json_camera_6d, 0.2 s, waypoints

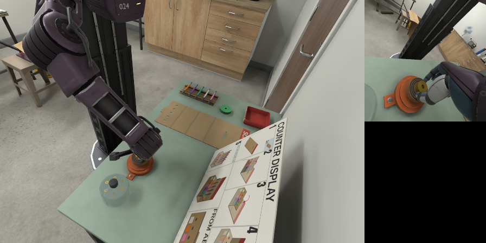R -140 107 637, -11 70 70, -24 -70 67, 15, tips 14 20 104, 13 58 106, 6 38 52, -9 35 47, -18 35 43. Base. Camera 598, 10 -71 -70
{"arm": {"position": [-0.140, 0.107, 0.637], "rotation": [-0.964, 0.098, -0.246, -0.242, -0.704, 0.668], "gripper": 0.015, "thumb": [0.014, 0.020, 0.104], "index": [0.013, 0.058, 0.106], "middle": [0.006, 0.038, 0.052], "ring": [-0.009, 0.035, 0.047], "little": [-0.018, 0.035, 0.043]}, "base": [0.000, 0.000, 0.000]}

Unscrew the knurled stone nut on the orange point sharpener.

{"arm": {"position": [-0.141, 0.107, 0.637], "rotation": [-0.959, -0.257, 0.120, 0.265, -0.661, 0.702], "gripper": 0.022, "thumb": [0.014, 0.015, 0.104], "index": [0.013, 0.063, 0.106], "middle": [0.006, 0.037, 0.056], "ring": [-0.009, 0.035, 0.049], "little": [-0.018, 0.034, 0.045]}, "base": [0.000, 0.000, 0.000]}
